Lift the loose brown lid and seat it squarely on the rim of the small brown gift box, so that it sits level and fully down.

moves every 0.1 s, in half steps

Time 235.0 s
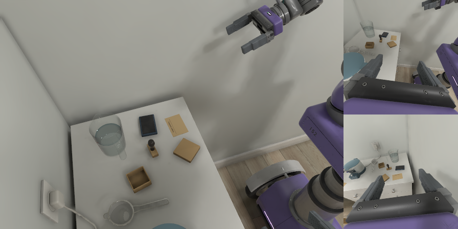C551 R545618415411538473470498595094e638540403 L551630283472543586596506528094e623562258

hold
R491510487503496497500
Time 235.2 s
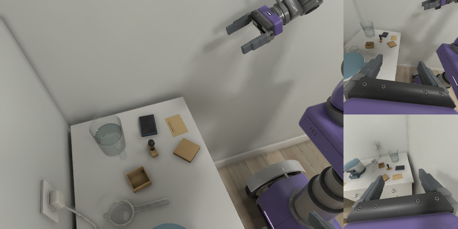C551 R545618415412538473470498595094e638540403 L551630283472543586596506528094e623562258

R477526466508490494500
R463542449514484490500
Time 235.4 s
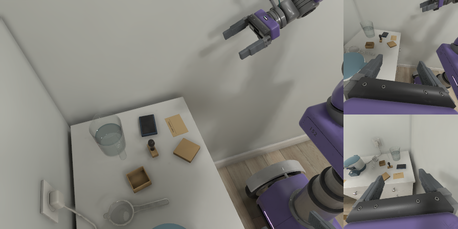C551 R541622411414542470465495594094e636540405 L551630283472543586596507528094e623562258

R455552436521480486500
R450556430526478485500
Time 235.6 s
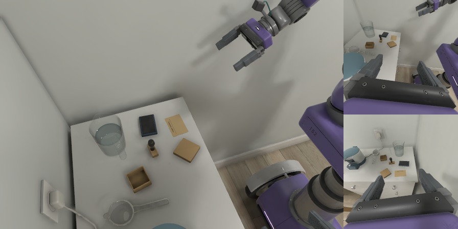C551 R536628403419549468458490590094e631541408 L550630284472544586596507528094e623562258

R452556431527478485500
R453556433527478485500
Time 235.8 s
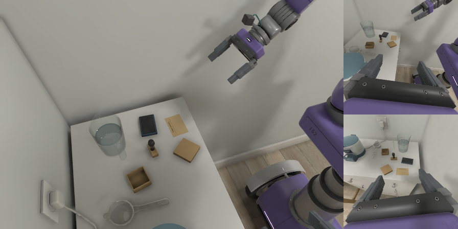C551 R531634396425557466450483585094e625543412 L551630283472543586596507528094e623562258

R453554435527476485500
R451556435526476485500
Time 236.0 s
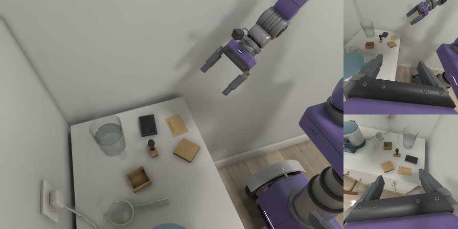C551 R526640389431564466441478578094e617545414 L551630283472544586596507528094e623562258

R450558432524478482500
R453558433520478481500
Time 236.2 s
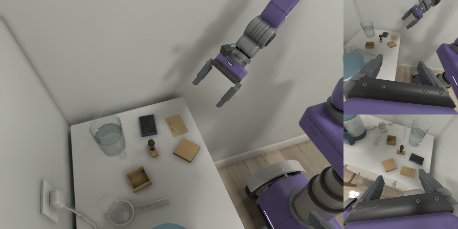C551 R520646381439572466433476570094e607548416 L551630283472544585596507528094e623562258

R458556439516480482500
R459556448512484481486
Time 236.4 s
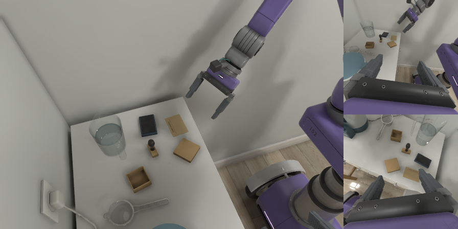C551 R516653375447578466427477564094e598553418 L551630283472543586596507528094e623562258

R460562446509484478500
R459572443504486474500
